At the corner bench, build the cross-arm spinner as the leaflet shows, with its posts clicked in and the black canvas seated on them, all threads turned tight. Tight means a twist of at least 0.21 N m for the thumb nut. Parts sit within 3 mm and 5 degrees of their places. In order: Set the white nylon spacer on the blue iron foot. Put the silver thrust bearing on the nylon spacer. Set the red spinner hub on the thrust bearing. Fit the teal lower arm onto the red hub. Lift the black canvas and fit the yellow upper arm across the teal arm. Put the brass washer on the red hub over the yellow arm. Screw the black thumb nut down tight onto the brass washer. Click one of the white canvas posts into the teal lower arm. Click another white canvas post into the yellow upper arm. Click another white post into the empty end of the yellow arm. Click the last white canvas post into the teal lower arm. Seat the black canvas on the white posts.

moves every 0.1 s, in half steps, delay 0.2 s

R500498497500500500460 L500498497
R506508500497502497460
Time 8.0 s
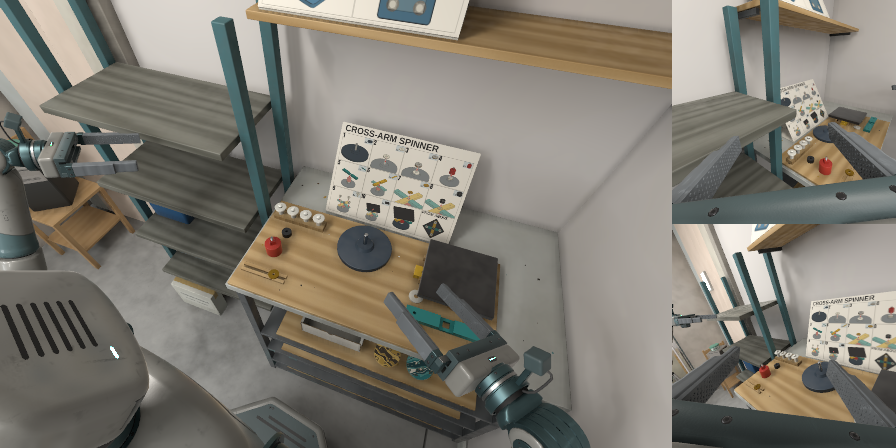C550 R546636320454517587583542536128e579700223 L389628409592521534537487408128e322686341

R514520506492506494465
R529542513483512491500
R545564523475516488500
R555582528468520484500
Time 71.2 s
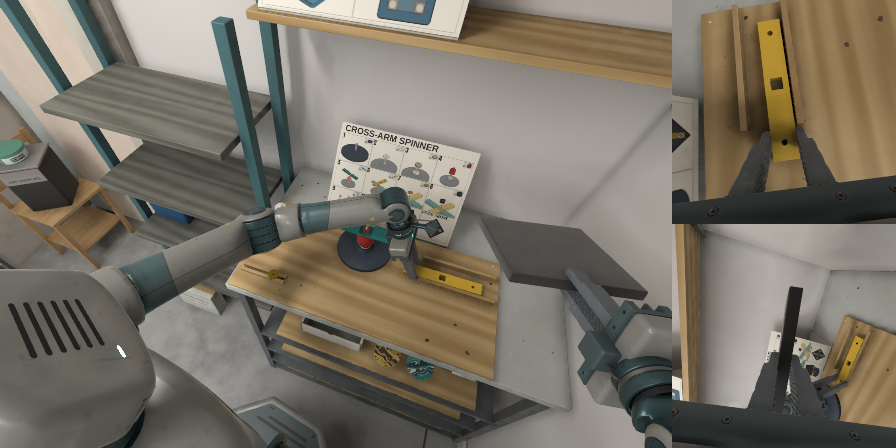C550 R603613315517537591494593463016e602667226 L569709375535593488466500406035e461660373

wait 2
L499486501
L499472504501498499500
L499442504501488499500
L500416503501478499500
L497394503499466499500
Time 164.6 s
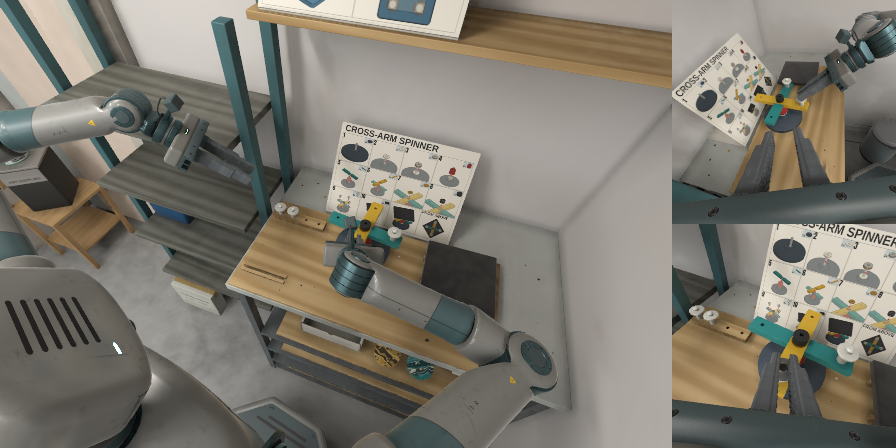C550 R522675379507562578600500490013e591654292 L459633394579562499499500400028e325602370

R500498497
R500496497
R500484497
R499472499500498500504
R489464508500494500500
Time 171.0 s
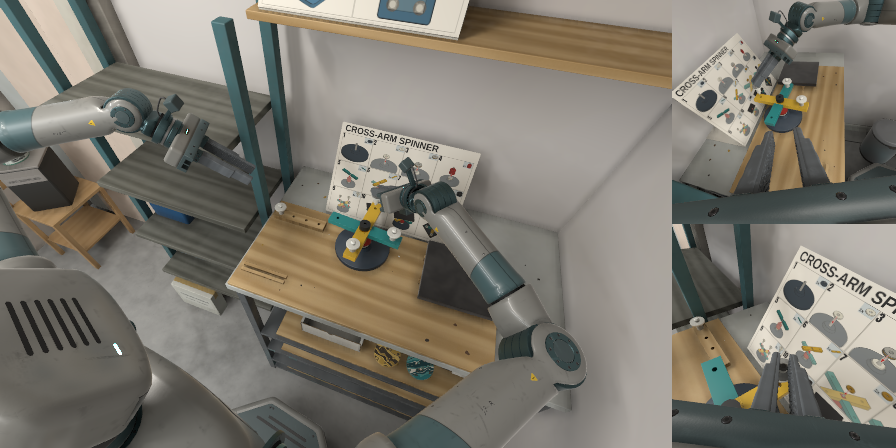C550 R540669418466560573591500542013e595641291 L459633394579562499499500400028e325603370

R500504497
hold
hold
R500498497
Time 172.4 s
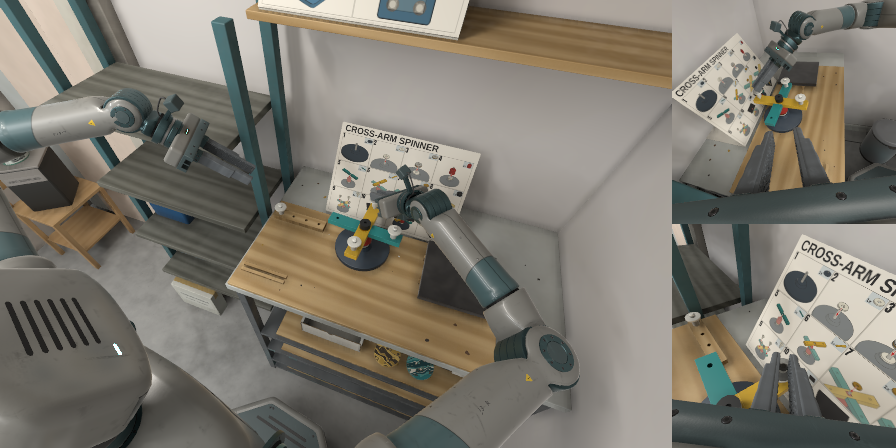C550 R539673419467560573591499542013e594644291 L459633394579562499499500400028e325602370

R500530500489500503500
hold
R499522496494500500500
R499514493499500499500
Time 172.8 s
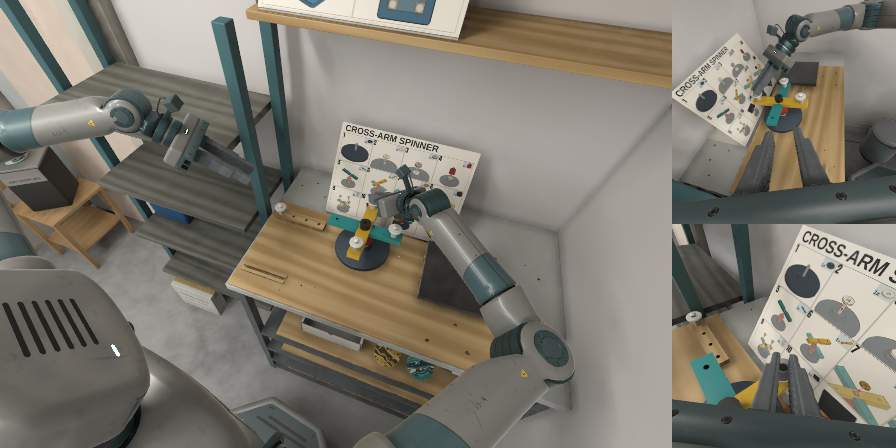C550 R538676420465561571591503542013e593644293 L459633394579561499499500400028e326602370

R497504491501500496500
R496492487504500496500
R496484487504500496500
R496478487
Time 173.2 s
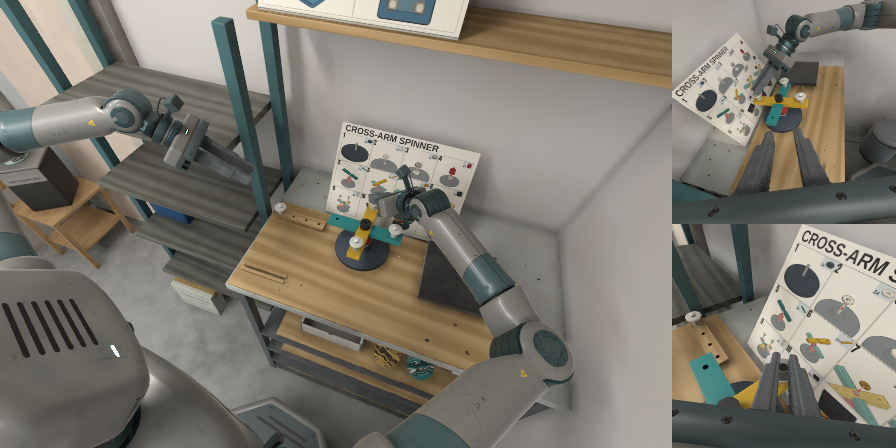C550 R538676420465561571591503542013e593644293 L459633394579562499499500400028e326602370

R497478491
hold
R499488499501500501500
R500490500
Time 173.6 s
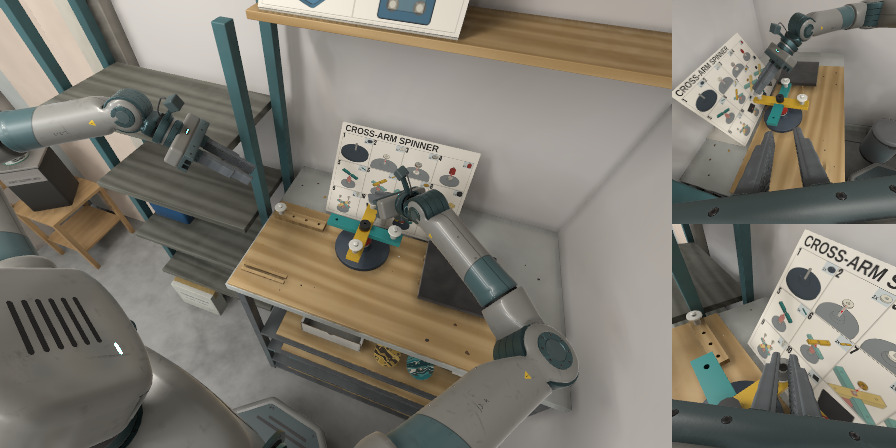C550 R538674418467561572591500542013e594643292 L459633394579562499499500400028e325603370

hold
hold
R500498500
R500504500
hold
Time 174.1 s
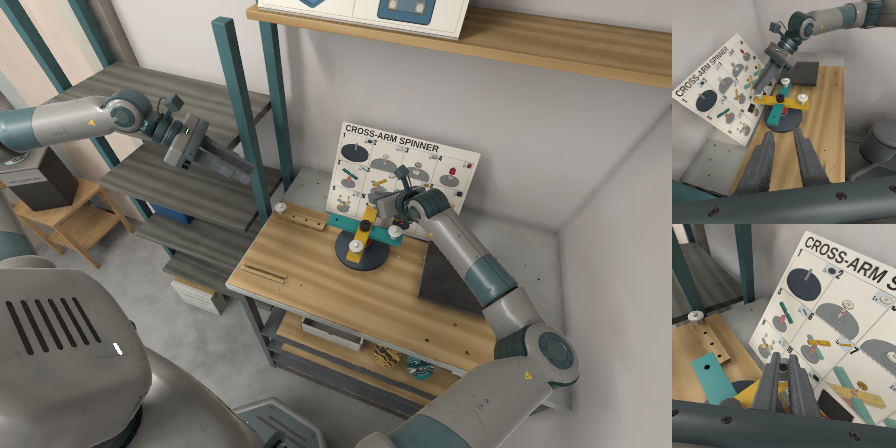C550 R538674418466561572591500542013e594643292 L459633394579562499499500400028e325602370

R500504500503500500516
hold
hold
hold
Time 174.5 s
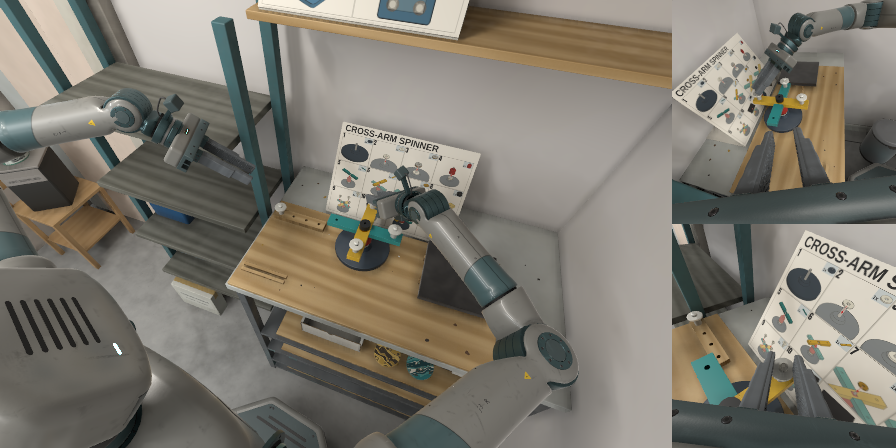C550 R538675419466560572591500542029e594643292 L459633394579562499499500400028e325602370

R501496496
R501484496
R497470497500500500504
R484462498
R465462501500496500500
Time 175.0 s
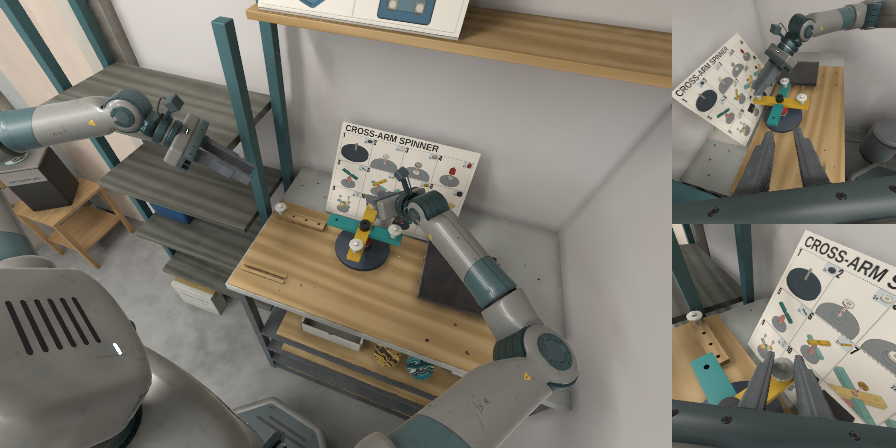C550 R538674418466560573591500542029e594644291 L459633394579562499499500400028e325602370

R436480503500494500500
R411500506500490500500
R388520508500488500500
R375528509500486500500e454514561
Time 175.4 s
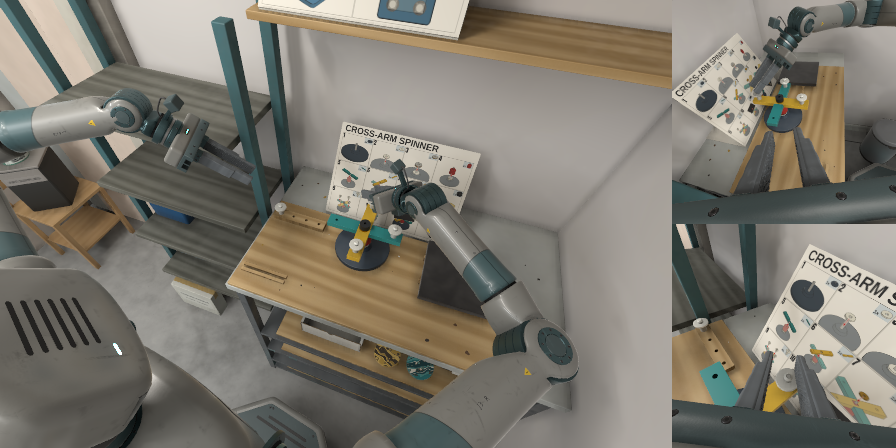C550 R533669419465560572590500544033e593641294 L459633394579562499499500400028e325602370

R367532509500486500500
R367532509499486499500
R366530508499486499500
R366532508500484500500
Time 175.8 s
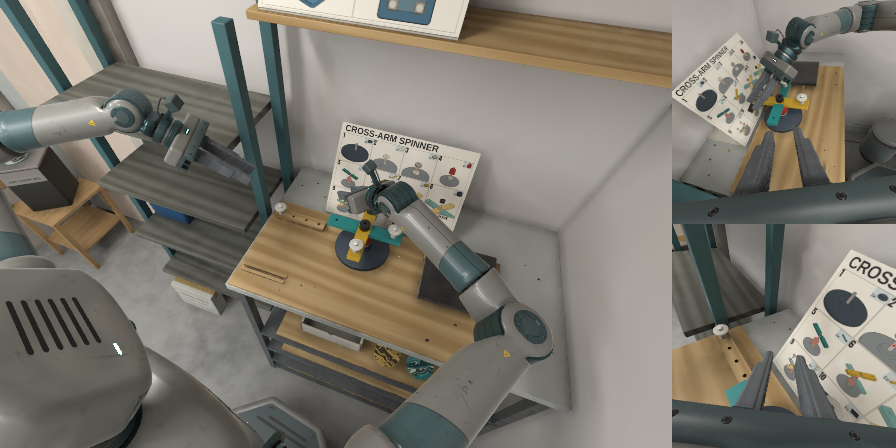C550 R515673421460560569587500550033e586643302 L459633394579562499499500400028e325603370

R366532508500484500500
R367532509500486500500
R373530509500486500500e427516560
R381526507500488500500
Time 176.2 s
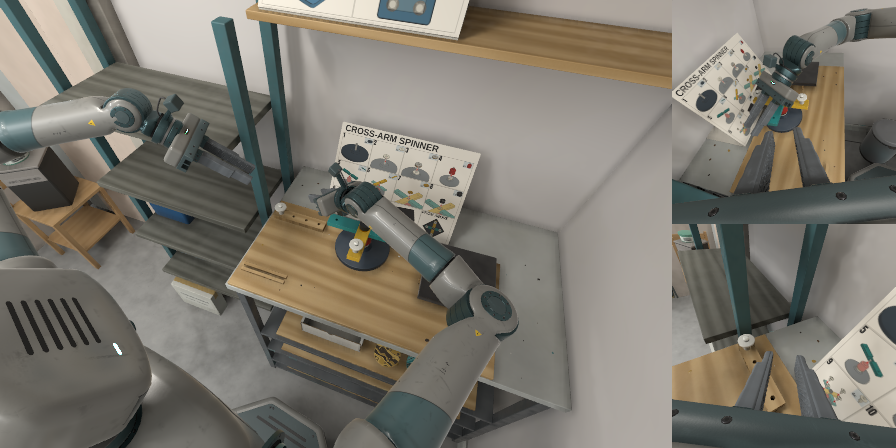C550 R493679422455561565582500557033e577647313 L459633394579562499499500400028e326603370

R404520504500490500500
R432514502500492500500
R460508499
hold
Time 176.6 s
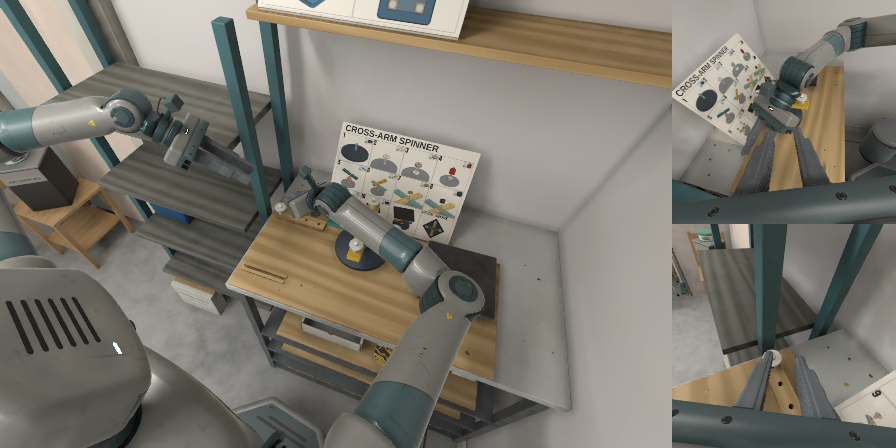C550 R473684424451561562578500562033e566649321 L459633394579562499499500400028e326603370

hold
R500498497
hold
hold
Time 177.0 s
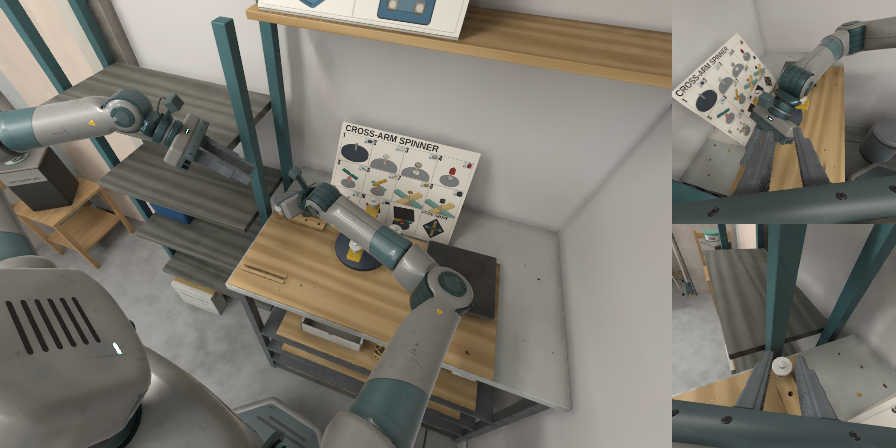C550 R468685425449561560577500564033e562650323 L459633394579562499499500400028e326603370

R496504504
R491512511
R480524522
R475534529
R476540526
R484540518
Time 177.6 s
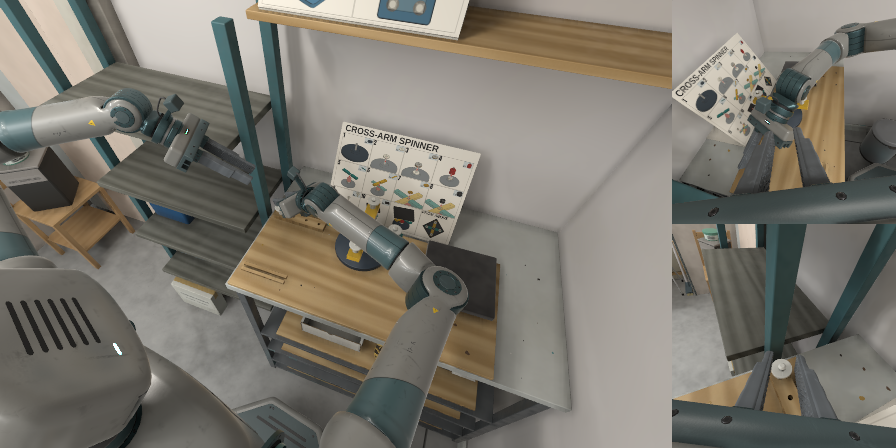C550 R467687427449561560577500564033e560651324 L459633394579562499499500400028e326603370

R491536508
R499530501
hold
R500508497
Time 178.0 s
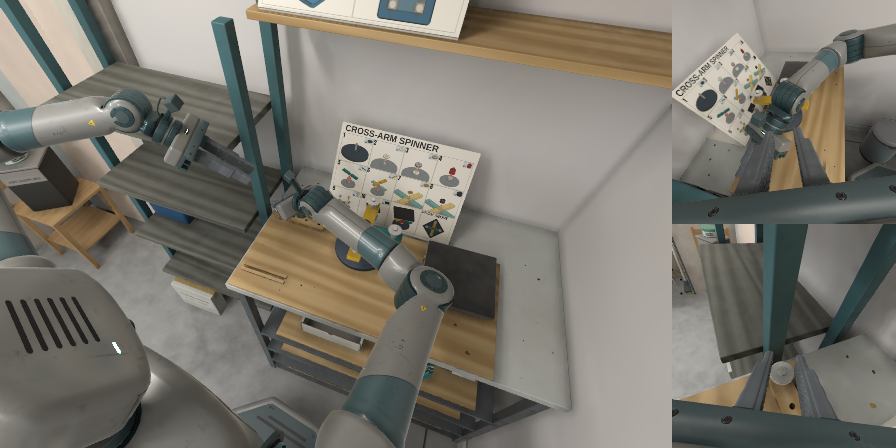C550 R464694430449562560577500564033e555655326 L459633394579562499499500400028e326603370

hold
hold
hold
R501498496500500500468
hold
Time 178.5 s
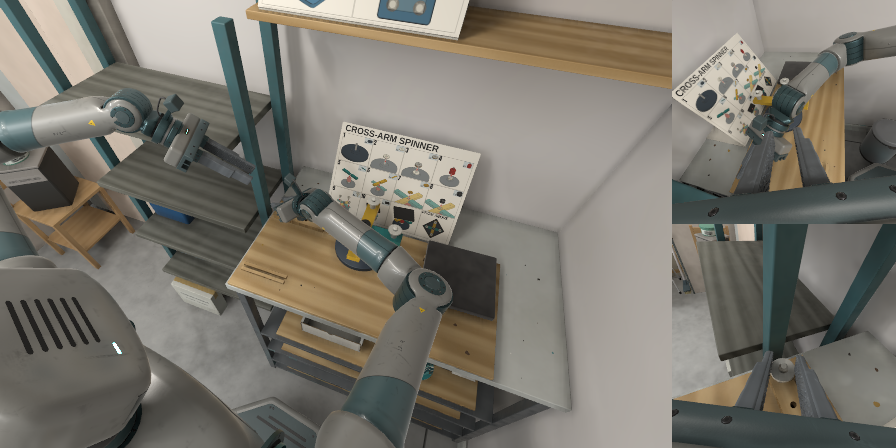C550 R464696430449561560577500564033e555656326 L459633394579562499499500400028e326603370

hold
hold
hold
hold
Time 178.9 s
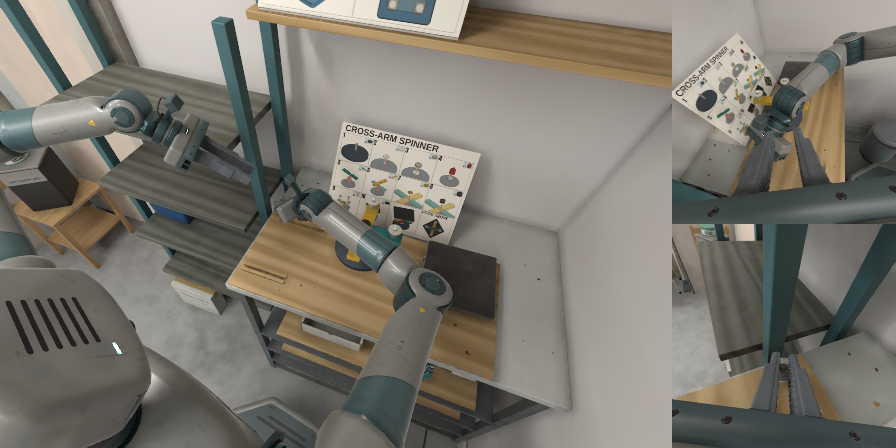C550 R464696430449561561577500564013e555656326 L459633394579562499499500400028e326603370

R500490497
R500476497
R504454496500502500500
R510436493500504500500
R529430483500510500500
R553436468500516500500
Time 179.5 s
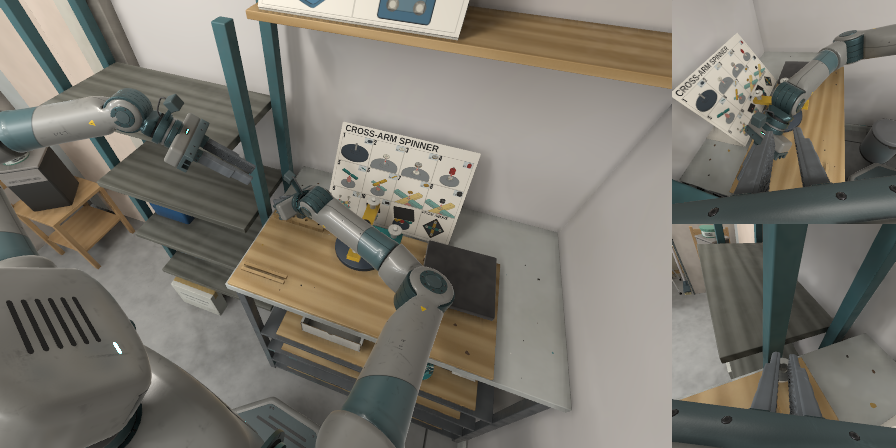C550 R464692430450561561577500564013e555655326 L459633394579562499499500400028e326603370

R581442455500524500500e564476463
R600446445500532500500e574484450
R611446440500536500500e576484446
R617446437500538500500e573486443
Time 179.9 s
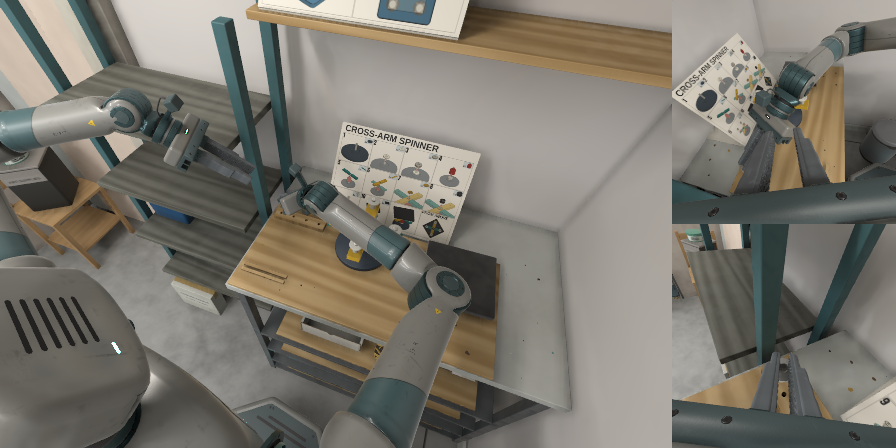C550 R473682426456562565583500556013e562650324 L459633394579561499499500400028e326602370

R618444435500538500500e572482442
R620444434500538500500e570476440
R616446438500536500500
R607450441500534500500
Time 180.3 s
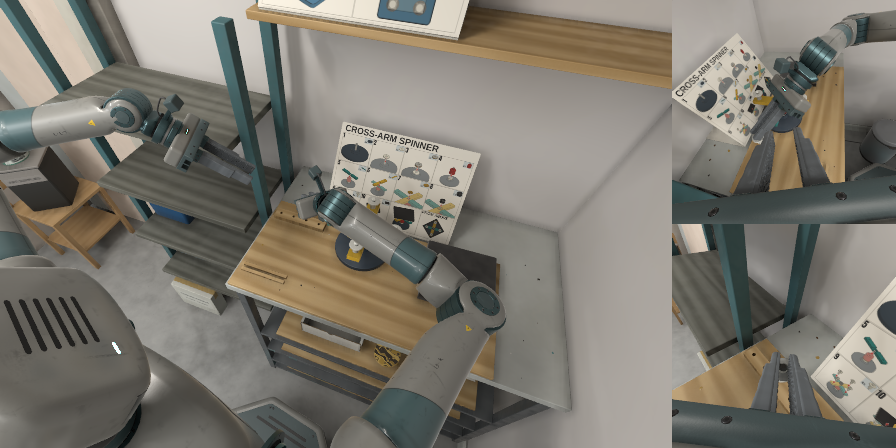C550 R491674416470561573593500538013e574648314 L459633394579561499499500400028e326602370

R587464452500528500500
R561486466500520500500
R537508478499512499500
R519524488
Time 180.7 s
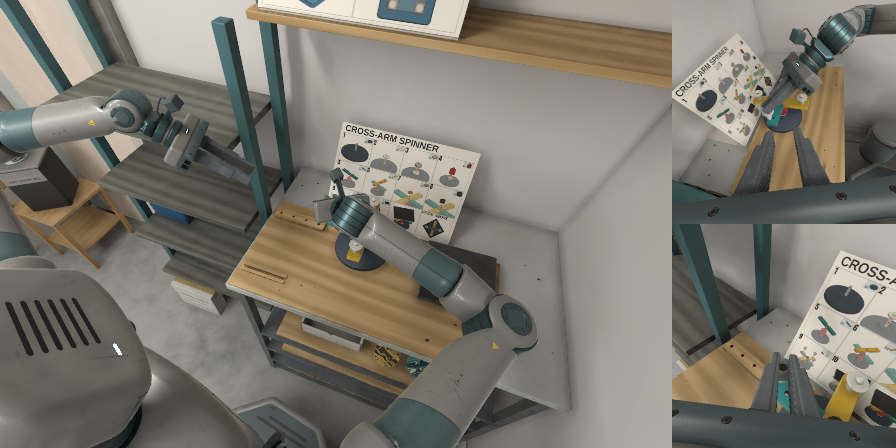C550 R508667407484561578598500520013e585645304 L459633394579561499499500400028e326603370

R507526493
hold
hold
hold
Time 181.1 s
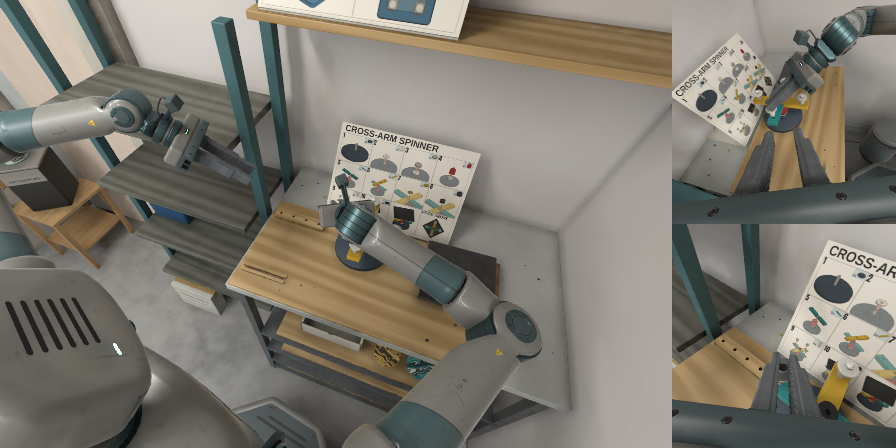C550 R511670406486562578598500517013e585646303 L459633394579562499499500400028e326603370

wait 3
R501502499
R501506499501502501500
R501510499
R500514497
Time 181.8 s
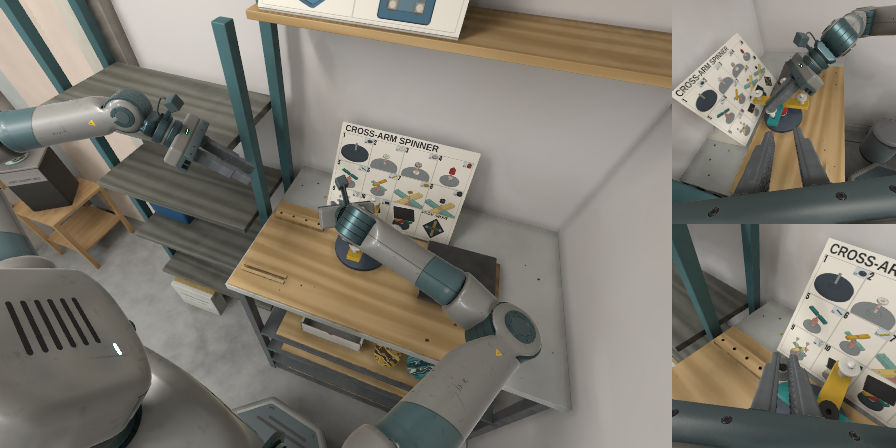C550 R511671406486562578598500517013e585647303 L459633394579562499499500400028e326603370

R500520497499500499500
R497526497499500496500
R496528499497500494500e493506507
R494528500497500491500e489506511
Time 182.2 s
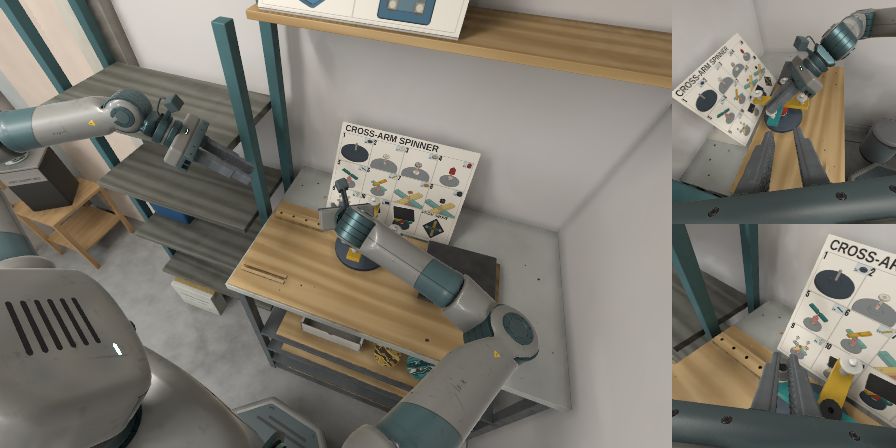C550 R511673406487561578599500517013e585649303 L459633394579562499499500400028e326603370

R496528499497500491500e493500510
R496530499496500493500e489506511
hold
hold
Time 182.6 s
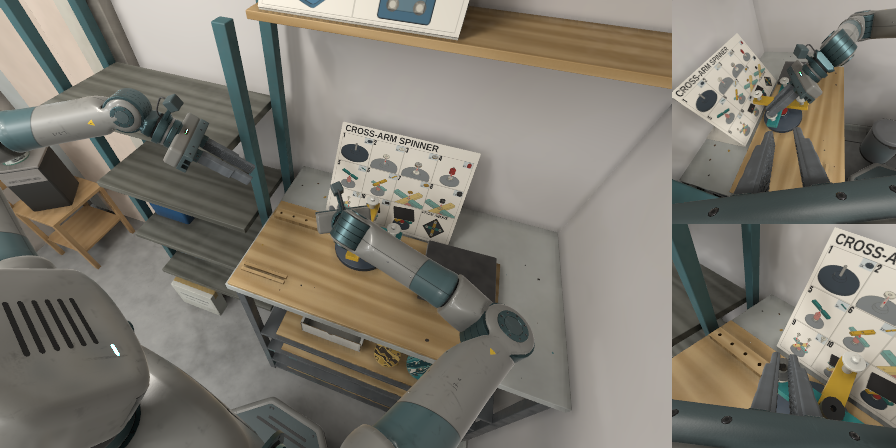C550 R510676407489562578599496517013e584650304 L459633394579561499499500400028e326602370

R503518497494500503500
R506510494497500506500
R509498494497500508500
R510488493498500510500
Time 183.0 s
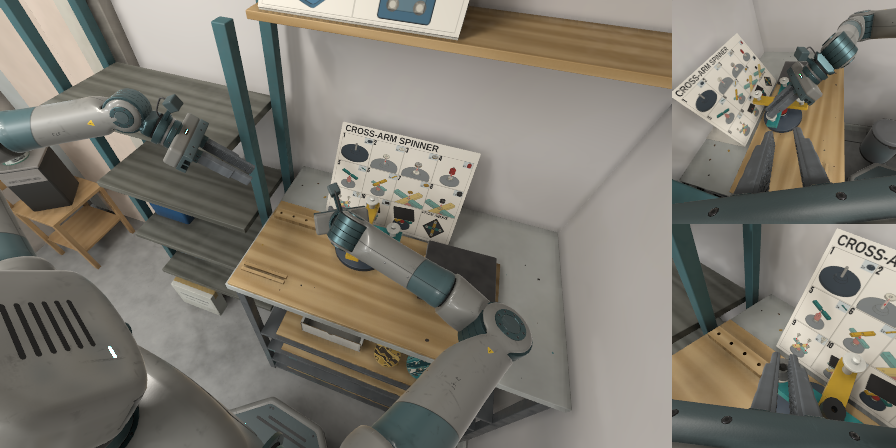C550 R509676407490562578598495517013e583650304 L459633394579561499499500400028e326602370

R510480493
R507478493
R503480494
R500484497
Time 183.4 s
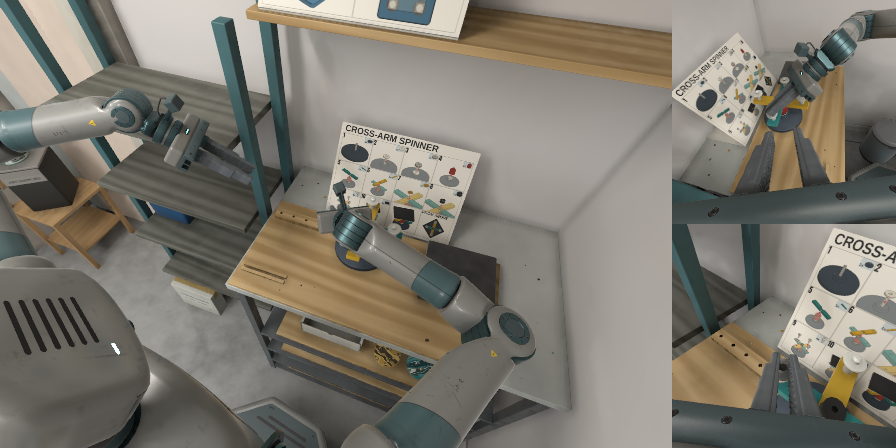C550 R510675407487562578599500517013e585650302 L459633394579562499499500400028e326602370

hold
hold
hold
R499500499
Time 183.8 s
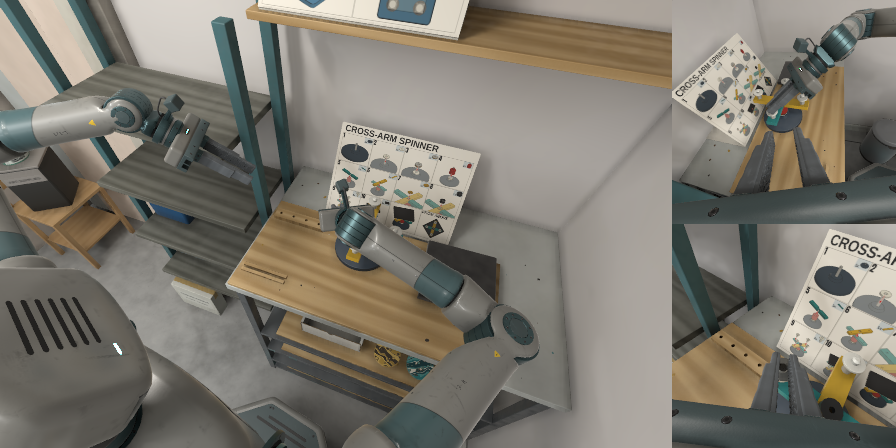C550 R511674406487562577599500516013e585649302 L459633394579562499499500400028e326602370

R497506497
hold
R499504499501500501516
R500502497
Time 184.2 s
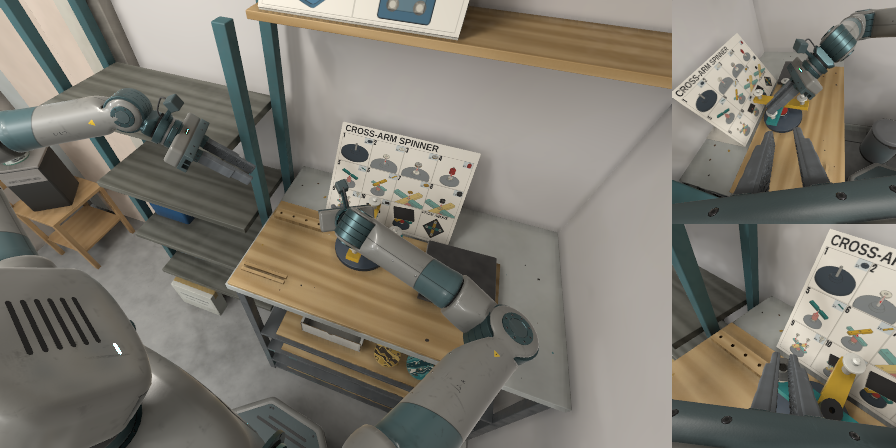C550 R511674406487562577599500517013e585649302 L459633394579562499499500400028e325602370

hold
hold
R501496496 L501496496
R500480497503502503500 L501482496
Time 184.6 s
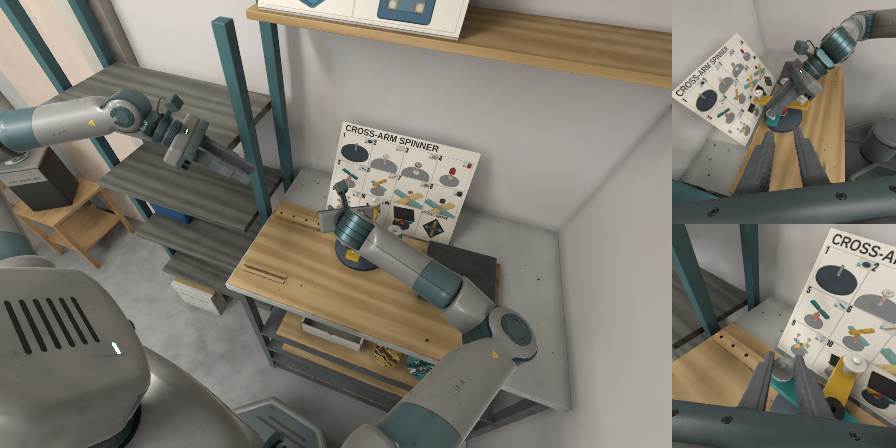C550 R511675406487562578599500516029e585650302 L459633394579562499499500400028e325602370

R501462496503504506500e504484501 L501468496
R507438493505510514500e509480497 L507474496501498499500
R516424485508514520540 L517498495501494499500
R533440468511520528540 L527546493501492496500e508500509
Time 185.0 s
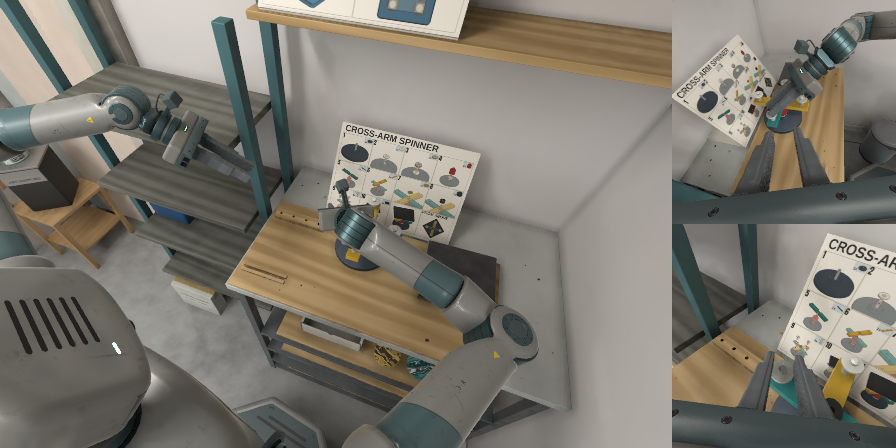C550 R511672406487561578599502515029e585649302 L459631394579561499499500400028e326602370

R550468454512524533540 L534588492500490494500
R565500443514528537521 L538620491500488494500
R570516437515528538500 L541634488502486493500
R570522435515528538500e534576392 L541634488502486493500
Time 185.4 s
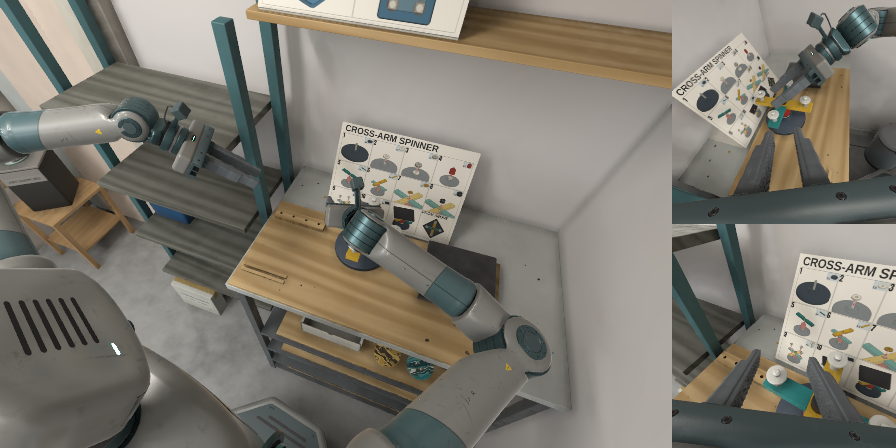C550 R516663402487554583599516505080e589649297 L463638394580560503504500400028e327601371

R572524433515528538500e530570387 L537626486502488493500e535542539
R572524433515528538500 L531602486500492494500
R573526432515528538500 L523578489500494494500
R573526432515528538500 L514546492500496497500
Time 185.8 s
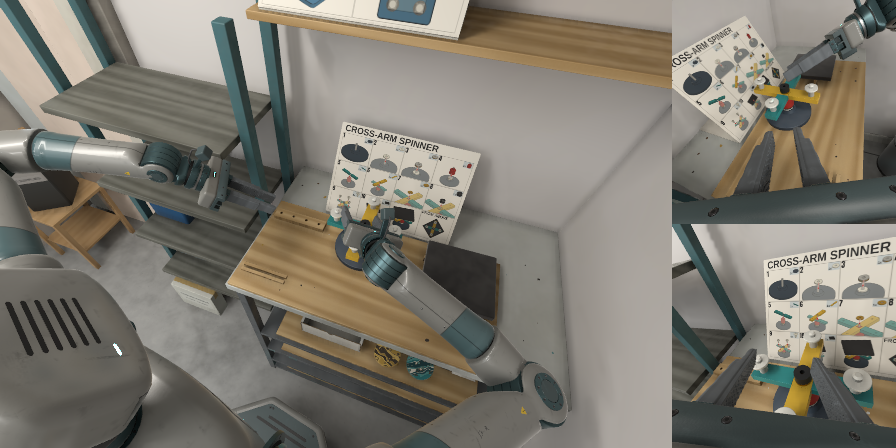C550 R527667392490545589592537492080e595661281 L470659393581557509511500401028e331606376

R575526430514528537500e508556378
R575526430514530537500e503550380
R573526432515530538500e492556380
R569526436514528537500e468580386
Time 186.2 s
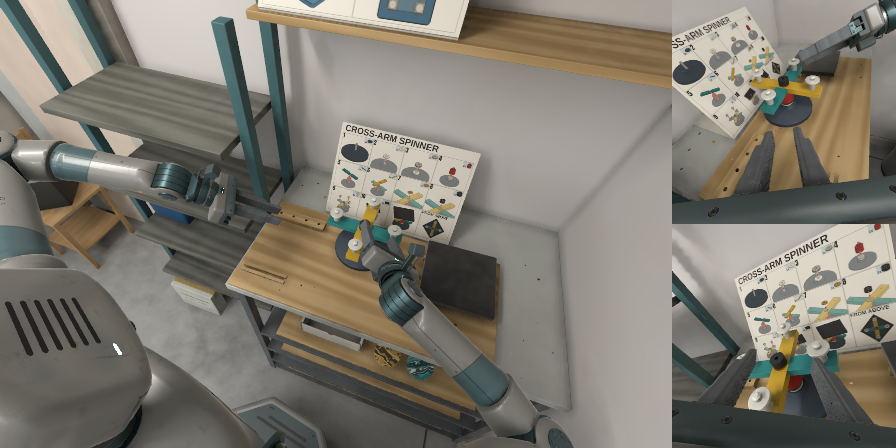C550 R539671381495537593580557482080e597672261 L472667392582556511513500401028e334612379

R563524442514524534500e445602394
R563522444512524533500e427614401
R567524440512526533500e414614402
R573526435514528534500e407606401
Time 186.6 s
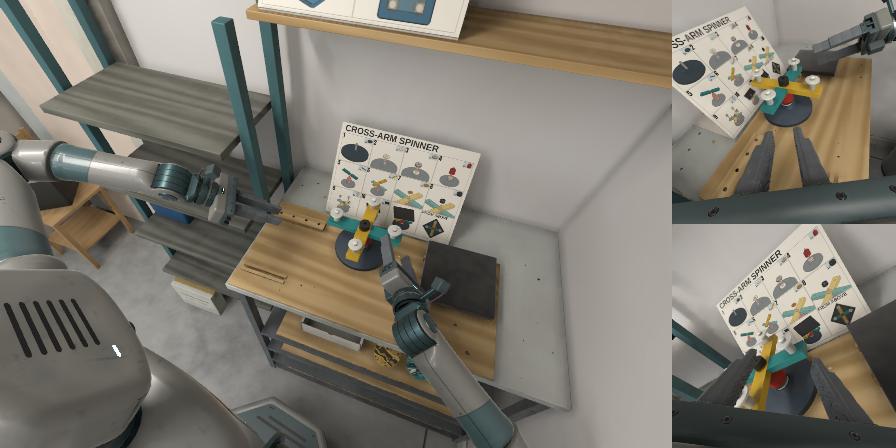C550 R550675371502530595563573476080e594682243 L472668391582556511513500401028e334612379

R577528431515530536500e404594401
R579530429515532538500e400586405
R579530429515532538500e390584418
R579530429515532538500e375586432
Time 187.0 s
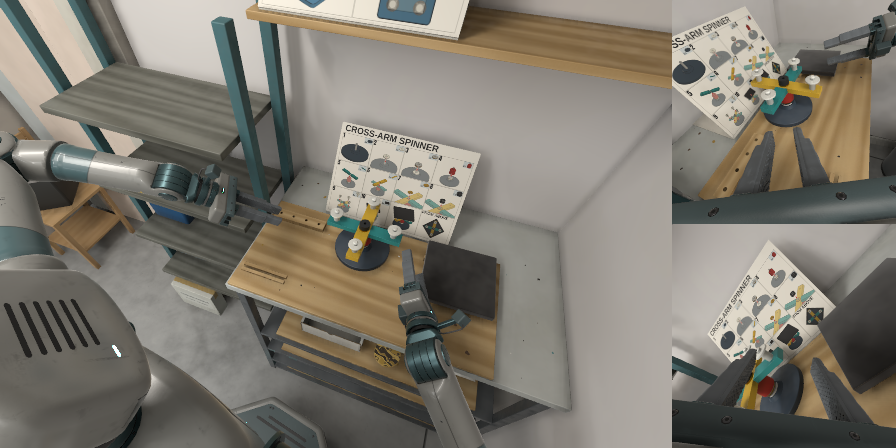C550 R561680361510524596544586474080e581699226 L472668392582556511513500401028e334612379

R579530429515532538500e365586447
R578532428515532538500e358582462
R578532428515530538500e355576479
R573530432514528537500e363568496
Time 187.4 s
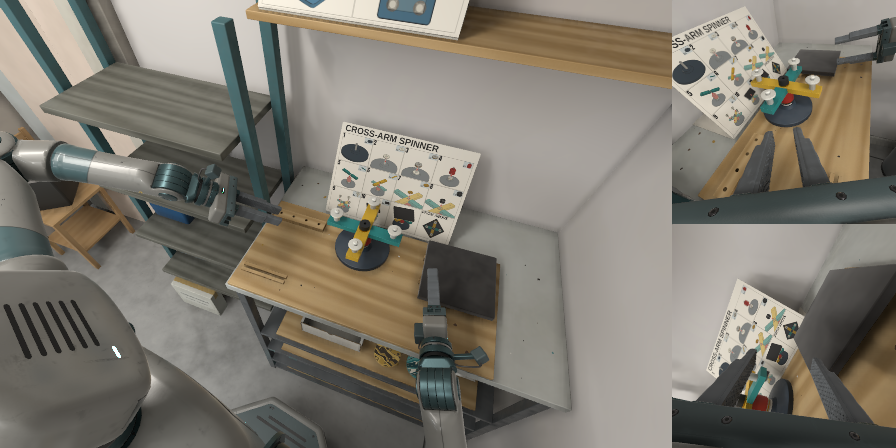C550 R574684350521520596520595475080e564711213 L472668392582556511513500401028e334612379

R562526443511524531500e385552508
R545518457508520523500e421534510
R526512475e455520511
hold
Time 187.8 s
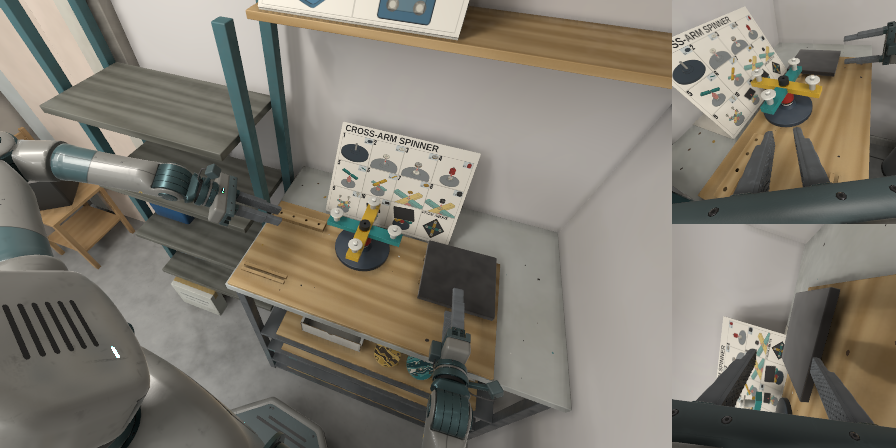C550 R585689340531519593498598481080e543722210 L472668392582556511513500401028e334612379

hold
hold
hold
hold
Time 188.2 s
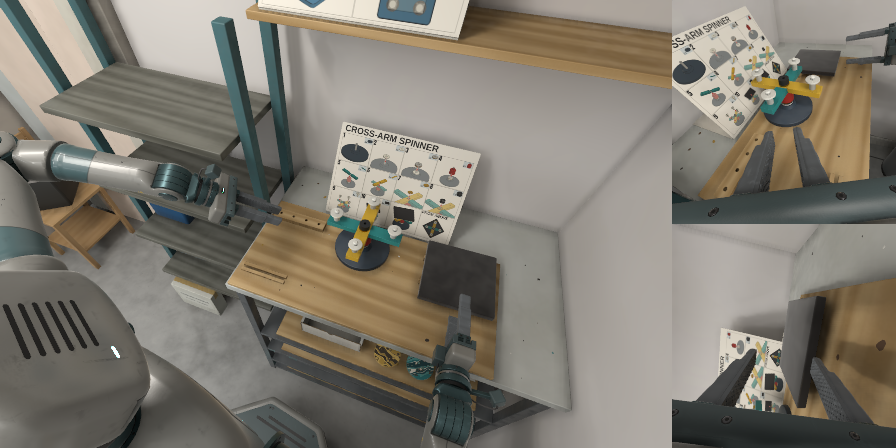C550 R587690338534519592493598482080e538724210 L472668392582556511513500401028e334612379

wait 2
R497498500 L499498499
R497498500501500501500
hold
L499498499
hold
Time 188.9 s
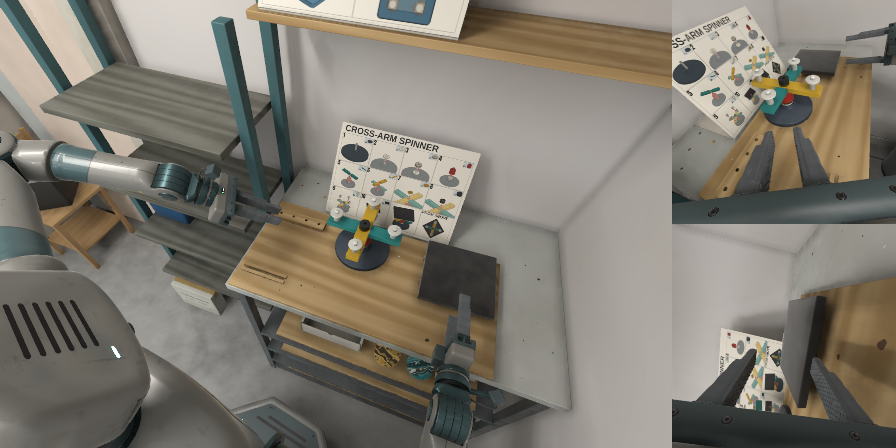C550 R587690338534519592493598482080e537724211 L472668392582556511513500401028e334612379

hold
R506508506500498500500
R510520516500496500500
R517530529
R519534540499496499500
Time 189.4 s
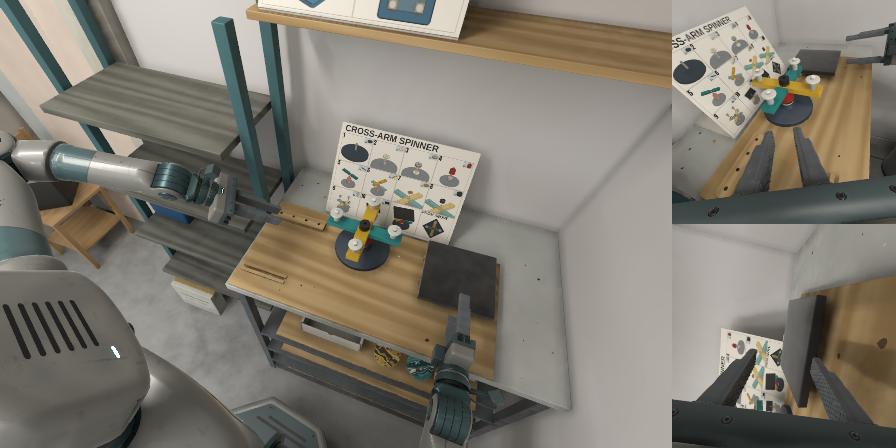C550 R587691339534519592493598483080e538724211 L472668392582556511513500401028e334612379

R519528546499496499500e522498531
R518520547e522500537
R516512543500498500500e519500537
R514508537e514502537
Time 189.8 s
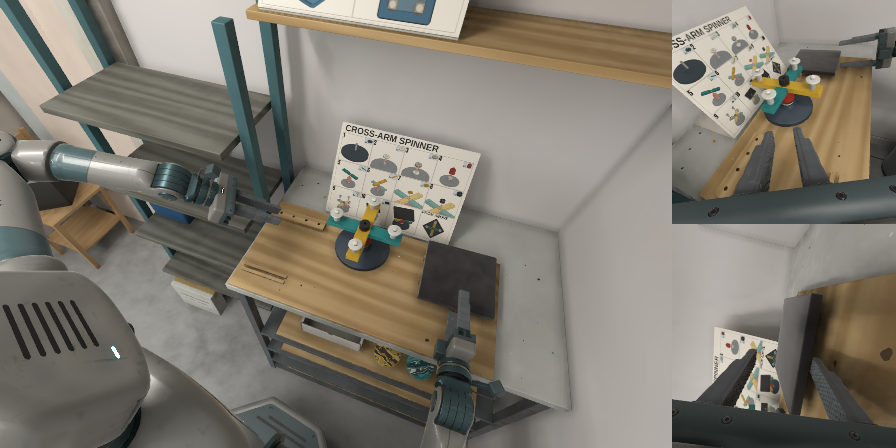C550 R590696344532519593494598482080e539724214 L472668392582556511514500401028e334612379

R510504524e508502526
Re504502516
hold
R499498499
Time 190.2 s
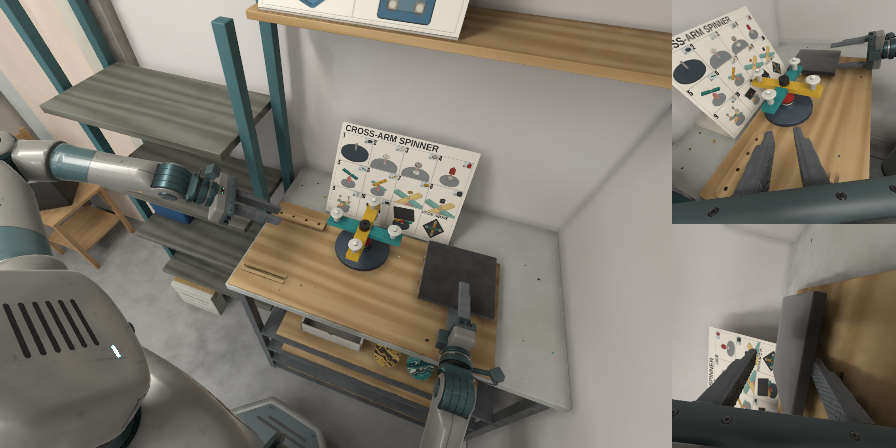C550 R592697351531519593494598482080e542724219 L472668392582556511513500401028e334612379

R499498499500500500460
R499498499500500500460
R500498497500500500460
R500498497500500500460
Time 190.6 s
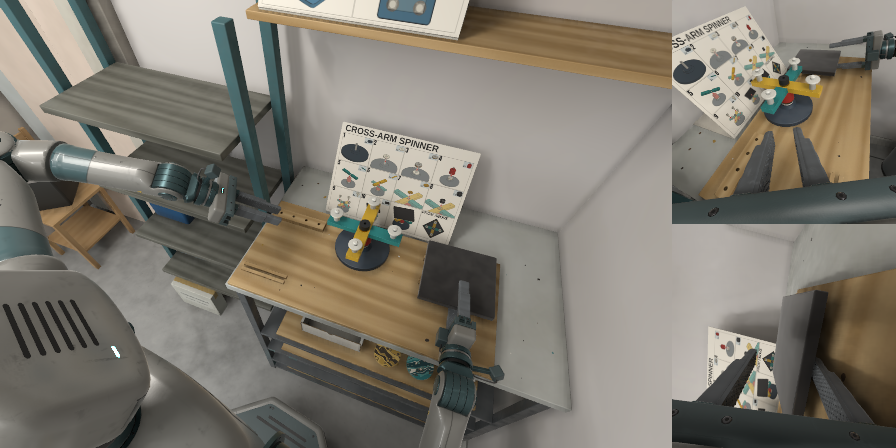C550 R592698352531519593494598482078e542724220 L472668392582556511513500401028e334612379

R500498497500500500462
hold
hold
hold
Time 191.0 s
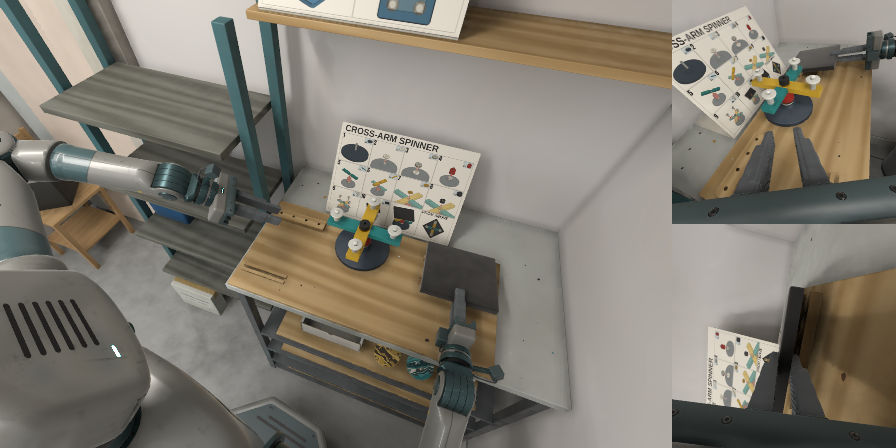C550 R592698352531519593494598482017e542724220 L472668392582556511513500401028e334612379

R500484497501498499500
R499464499503494500500
R497430500503488500500e561474500
R493400501506484500500e585460501
R480378508508476500500e602448504
R462372518511470500500e603444514
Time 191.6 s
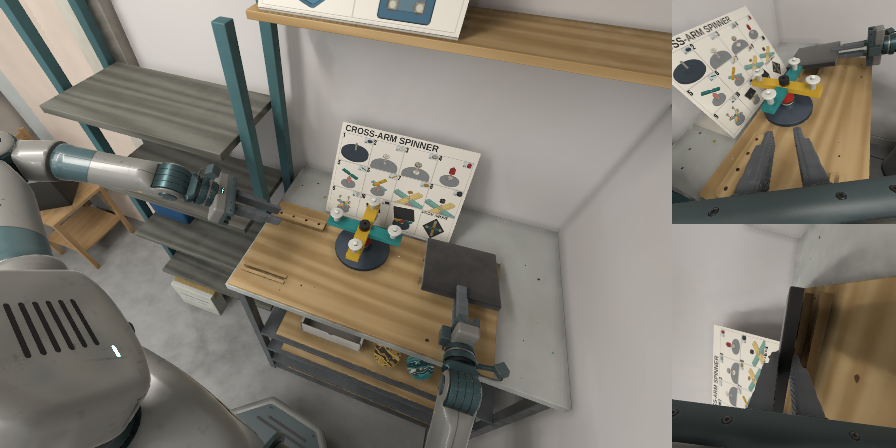C550 R592689352527519595494598482017e549721220 L472668392582556511513500401028e334612379

R432390533511464500500e586452525
R404414548511462500500e564464538
R384440559511460500500
R373456564513460499500
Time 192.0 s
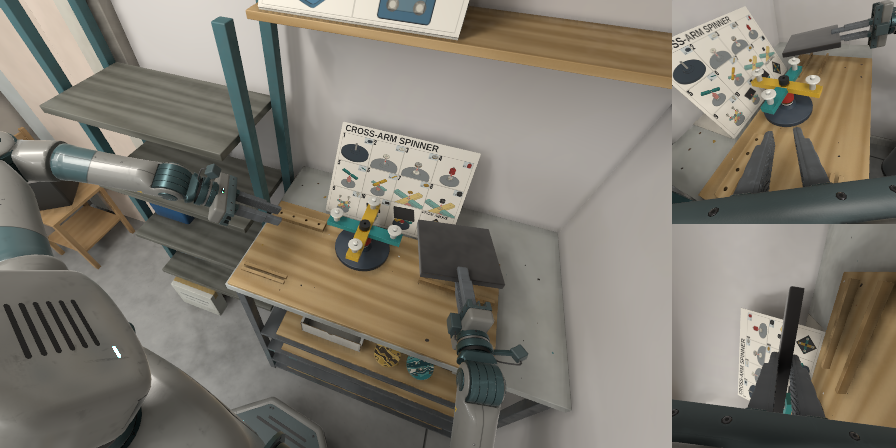C550 R585673355512515598496599486017e561715222 L472668392582556511513500401028e334612379

R370468567514460500500e516494562
R367472567513460502500e513496568
R367472567513460502500
R370474564511460500500
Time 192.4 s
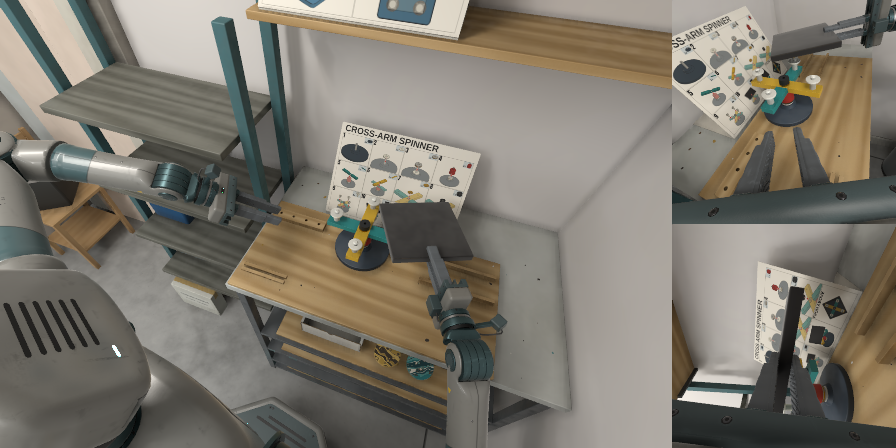C550 R566666366490508599499600492017e567712230 L472668392582556511513500401028e334612379

R382480559511464500500
R397490549510468499500
R427516534508476500500e500498531
R456542518506484500500
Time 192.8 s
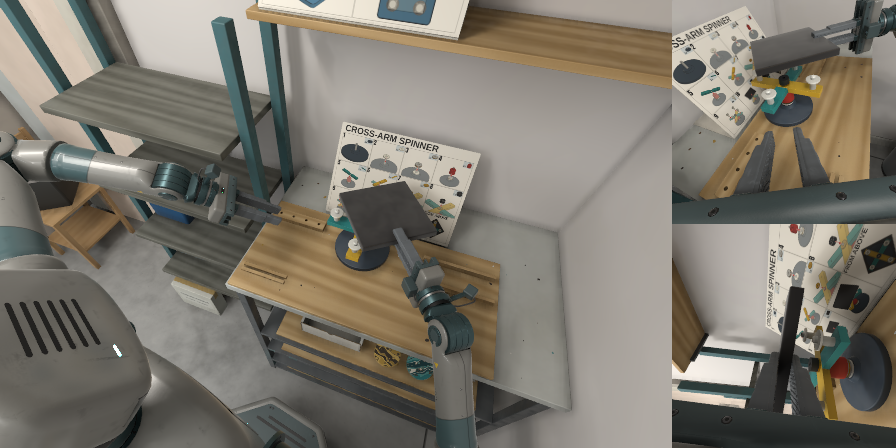C550 R546663376469503595500600497016e568711242 L472668392582556511513500401028e334612379

R480552505
R494548500501496501500
R499528499
hold
